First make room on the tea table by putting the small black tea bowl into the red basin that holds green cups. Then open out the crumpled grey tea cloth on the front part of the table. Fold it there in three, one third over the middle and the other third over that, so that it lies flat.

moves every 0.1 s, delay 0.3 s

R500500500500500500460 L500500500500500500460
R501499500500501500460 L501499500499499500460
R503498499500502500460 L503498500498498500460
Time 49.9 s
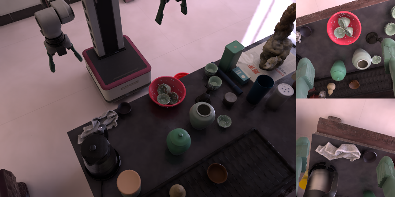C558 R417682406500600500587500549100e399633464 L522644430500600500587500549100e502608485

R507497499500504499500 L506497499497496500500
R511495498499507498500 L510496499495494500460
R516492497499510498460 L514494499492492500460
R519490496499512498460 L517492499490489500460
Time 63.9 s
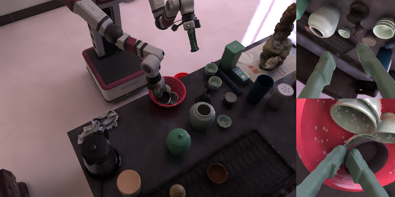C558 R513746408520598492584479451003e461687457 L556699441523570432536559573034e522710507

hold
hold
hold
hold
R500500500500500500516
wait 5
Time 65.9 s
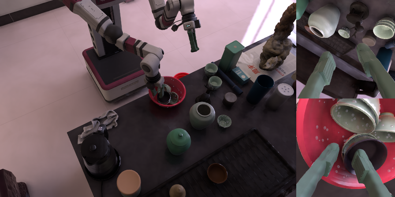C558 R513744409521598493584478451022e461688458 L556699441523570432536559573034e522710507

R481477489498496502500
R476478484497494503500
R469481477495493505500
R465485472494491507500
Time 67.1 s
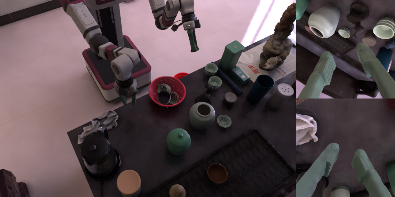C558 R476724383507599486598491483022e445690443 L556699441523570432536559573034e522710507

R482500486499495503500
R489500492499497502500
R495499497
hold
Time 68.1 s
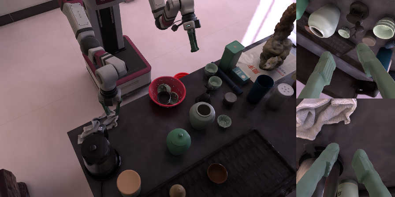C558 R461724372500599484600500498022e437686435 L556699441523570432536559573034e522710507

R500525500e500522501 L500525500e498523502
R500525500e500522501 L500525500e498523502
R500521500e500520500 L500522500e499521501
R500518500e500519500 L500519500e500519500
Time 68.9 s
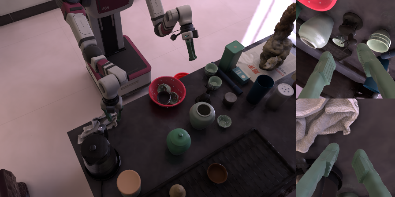C558 R461739372500599484600500498022e437700435 L556715441523570432536559573034e521725508

hold
hold
hold
hold
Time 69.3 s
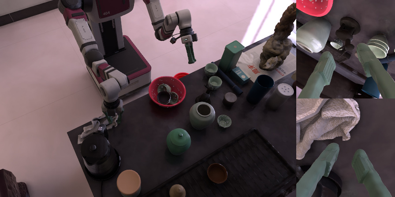C558 R461744372500599484600500498022e437706435 L556719441523570432536559573034e522730507

R500502501500499500508
R500504501
R499508500
R499511500
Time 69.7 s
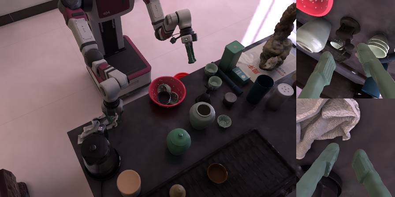C558 R461744372500599484600500498022e437705435 L556719441523570432536559573034e522730507

R499512500501500500500
R499513500
R499513500
R500513500
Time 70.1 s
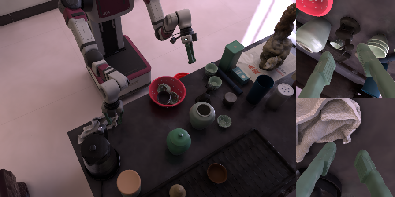C558 R461747372500599484600500499030e437707435 L556719441523570432536559573034e522730507

R500512500
R500511500
R500508500
R500505500
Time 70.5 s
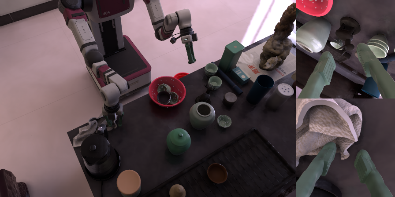C558 R460753372500599485600500499030e437707436 L556719441523570432536559573034e522730507

hold
R500501500
hold
hold
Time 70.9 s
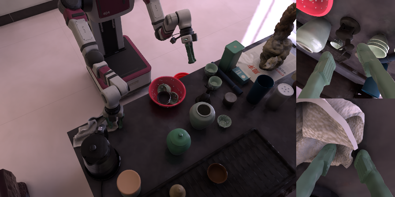C558 R460757372500599485600500499030e437708436 L556719441523570432536559573034e522730507

hold
R500500500500500500470
hold
hold
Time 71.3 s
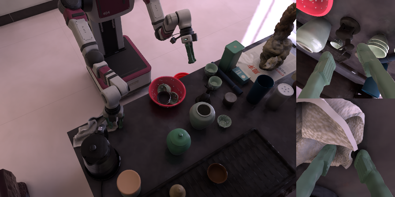C558 R460757372500599485600500499030e437708436 L556719441523570432536559573034e522730507

hold
hold
hold
hold
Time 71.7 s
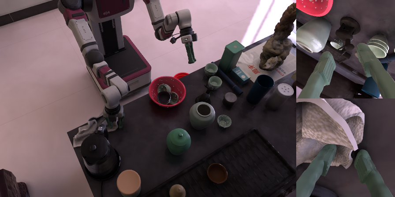C558 R460757372500599485600500499030e437708436 L556719441523570432536559573034e522730507

hold
hold
hold
hold
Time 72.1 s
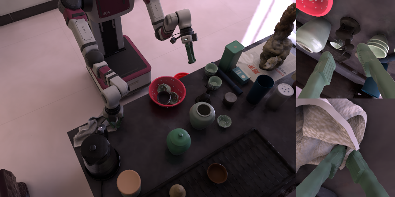C558 R460757372500599485600500499003e437708436 L556719441523570432536559573034e522730507

hold
hold
hold
hold
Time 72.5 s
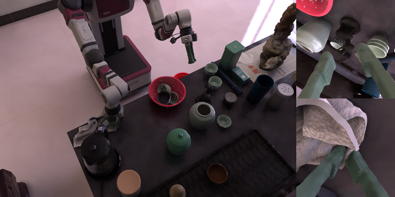C558 R460757372500599485600500499002e437708436 L556719441523570432536559573034e522730507

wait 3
R503499501
R507499502
R513498505500501500500
R519498507500503499500
R526498510500505498500
R530499513501506497500
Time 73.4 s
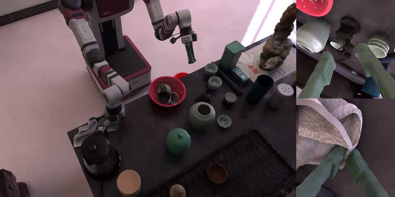C558 R462757372500599485600500498002e438708437 L556719441523570432536559573034e522730507

R533499514501507496500
R534500515502508495500
R533500515502508495500
R531500515501508495500
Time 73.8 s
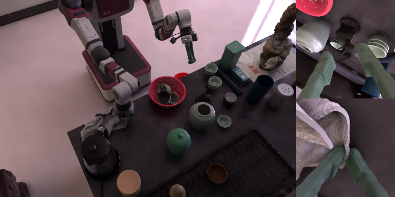C558 R474756377502599486600497491002e444705439 L556719441523570432535559573034e522730507

R527500513501507496500
R522500510501505497500
R515500506501504497500
R509500504
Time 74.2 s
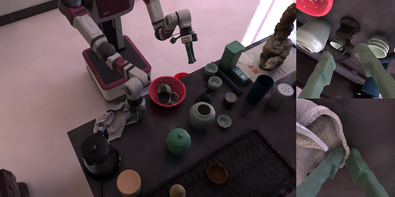C558 R489756383507599487597490479002e452702442 L556719441523570432535559573034e522730507

R504500502500501499500
hold
hold
hold
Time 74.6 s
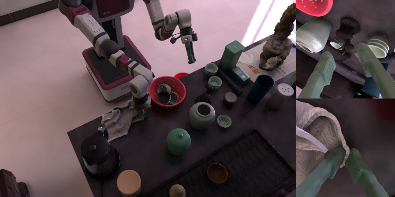C558 R495756386510599488596487474002e455699444 L556719441523570432536559573034e522730507

hold
hold
hold
hold
hold
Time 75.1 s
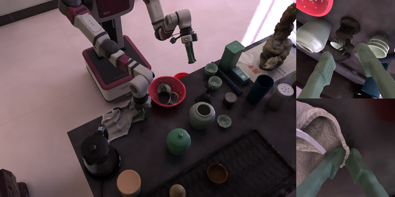C558 R495756386510599488596487474002e455699444 L556719441523570432536559573034e522730507

hold
hold
hold
hold
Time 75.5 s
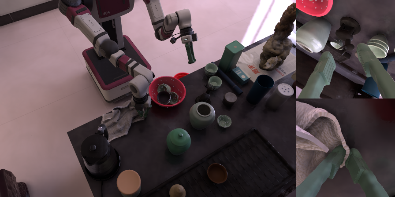C558 R495756386510599488596487474002e455699444 L556719441523570432536559573034e522730507

hold
hold
R500500500500500500528
hold
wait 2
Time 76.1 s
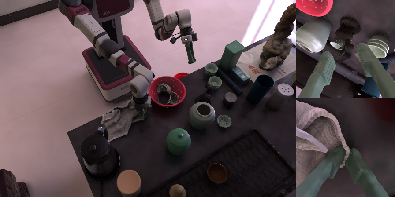C558 R495756386510599488596487474002e455699444 L556719441523570432536559573034e522730507

hold
hold
hold
hold
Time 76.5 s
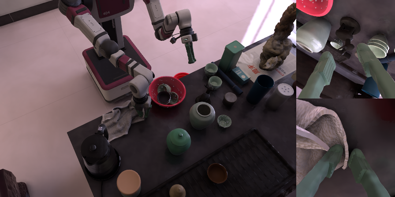C558 R495756386510599488596487474015e455698444 L556719441523570432536559573034e522730507

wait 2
R500499500 L499500500
R500496500 L497499499500500501500
R500492499 L493498496500500503500
R500484498499500499500 L487495492500500506500
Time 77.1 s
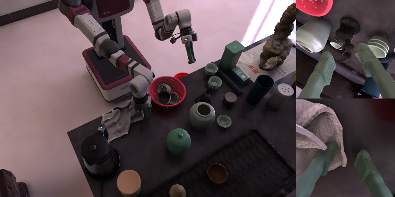C558 R495756386510599488596487474030e455698444 L556719441523570432536559573034e522730507

R500477498498500498500 L481494488500501508500
R497474498498500498500 L475493484500501511500
R492473497498501498500 L470494482501500513500
R487476497498501498500 L468497481502500514500
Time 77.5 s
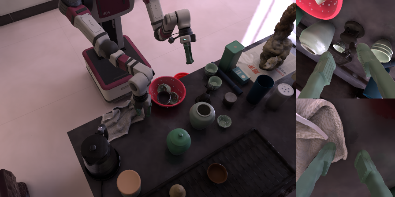C558 R495751385511598486596486474030e455699443 L552718438519571432532561573034e521729505

R481483498498500499500 L467500480503501515500
R476489497497500499500 L468503480504501515500
R472494497497500499500 L468505481505501514500
R470497498498500499500 L468506481505501514500
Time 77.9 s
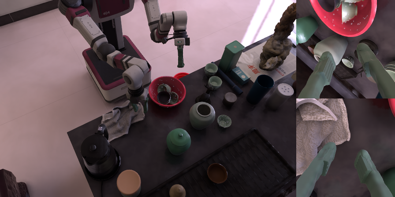C558 R490740384514598483595482474030e452703443 L539716431504575434520564574034e516725497

R469498498498500499500 L468506481505501515500
R469500499498500499500 L469507481505501515500
R468502499498500499500 L469509481506501514500
R466504499498500499500 L468512480508501513500
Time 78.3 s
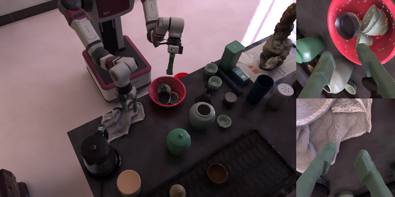C558 R478737383516596478594479474030e444711443 L524718422486579440507561579034e511720491

R465506500498500499500 L468514479508501512500
R465509502498500499500 L469516479509501511500
R465510502498500498500 L470517480509501510500
R470509501498500498500 L475515483508500509500
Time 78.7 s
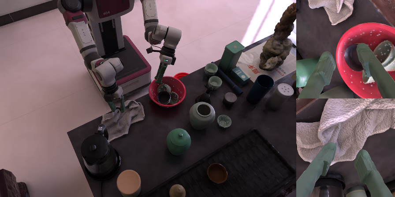C558 R463738383518595475594476475030e433719443 L510723413469581450496551586034e508716487

R476507501 L480512486506500507500
R483505501499500500500 L486509490504500505500
R489503501 L491505494502500503500
R495502501 L496502497
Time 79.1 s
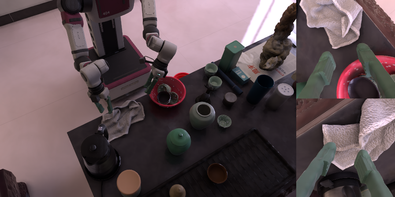C558 R449742384520594471593473476030e418726445 L498730405456582462490538592034e505709482

R499500500
L501500500500500500500
hold
R500500500500500499500
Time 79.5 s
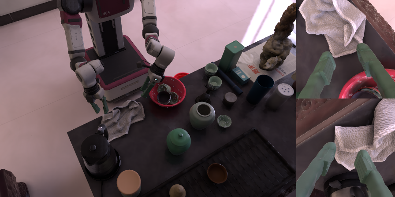C558 R445743385520593471593473477030e412727446 L494732403453581465489535593034e505706480

hold
R500500500500500500500
hold
L500500500500500500490
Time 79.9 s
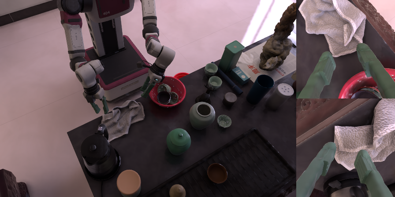C558 R445743385521593471593472477030e412727446 L494732403453581465489534593034e505706479

L498502500500501500500
L496505499500503500500
L493509498499506499500
L491513497499508498500
L488516497499509498500
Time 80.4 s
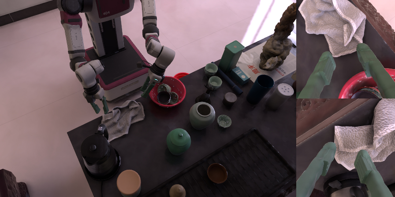C558 R445743385520593471593472477030e412727446 L494733403453581465490534593034e505706479

L487517496499509498500
L488516496499507499500
L490515497499505499500
L491513496
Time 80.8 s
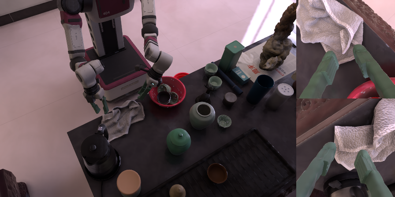C558 R445743385520593471593472477030e412727446 L490738402451582470501535593024e503703478

L492512496
L494511496500500500500
L495509496
L497506497
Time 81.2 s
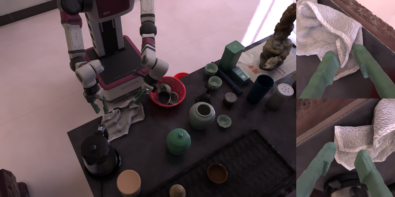C558 R445743385520593471593472477030e412727446 L485745400450582473509536593024e501699476

L498504499
hold
hold
hold
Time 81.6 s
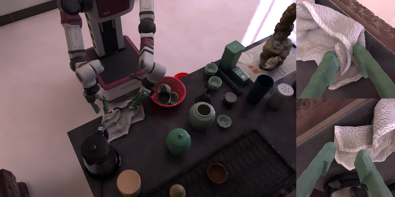C558 R445743385520593471593472477030e412727446 L483749399450582473510536593024e500693474

L500500500500500500475
hold
hold
hold
hold
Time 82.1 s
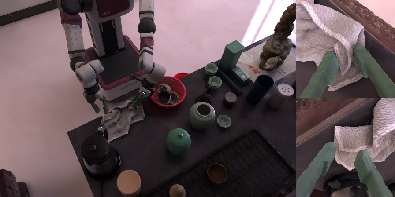C558 R445743385521593471593472477030e412727446 L483750399450582473510536593024e500693474

hold
hold
hold
hold
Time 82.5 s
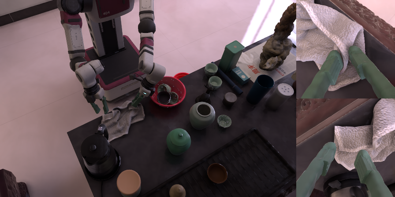C558 R445743385521593471593472477030e412727446 L483750399450582473510536593007e500692473

hold
hold
hold
R499499500499499500500 L500498500
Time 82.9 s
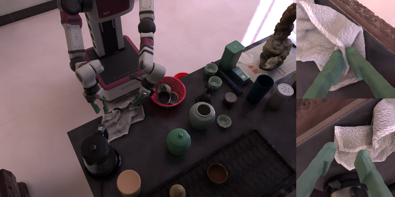C558 R445743385520593471593472477030e412727446 L483750399450582473509536593002e500692473

R499498501498497500500 L501495500500499501500
R498497502496495499500 L502490501499498502500
R498495502494493499500 L503486501499497502500
R497494502493490499500 L504482501499496503500
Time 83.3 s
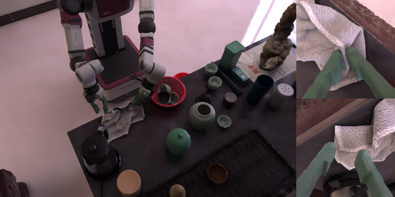C558 R445743385521593470593472478030e412727446 L483749399450582473509536593002e500693474

R496493503492489499500 L505478502498495504500
R496492504491488499500 L506476501497494504500
R497492504490487499500 L506474500497494504500
R498493503490486499500 L505473498496494504500
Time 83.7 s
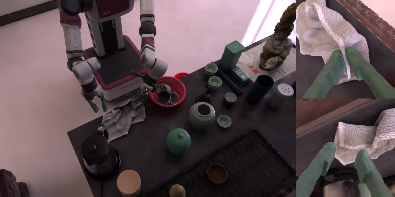C558 R444741386526590465595469493030e408729448 L484742399448580469503538592002e501700476

R499494503491486499500 L504473497495494503500
R499494503491486499500 L503472495494495503500
R499494503491486499500 L502471494493494503500
R500494503491487499500 L502470494493494503500
